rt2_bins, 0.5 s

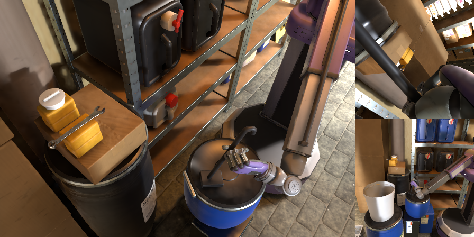R 665 -14 883, -28 -88 37, 95 -22 21, 0, tips 27 59 110, 18 33 68, 6 28 72, -8 25 74, -19 28 71. Camera 1140 161 1594, -49 -39 -78, -64 77 2

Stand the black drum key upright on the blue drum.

0 128 128 127 128 128 128 247 119 71 155 127 131 135 128 128 130 128 128 128 128 128 128
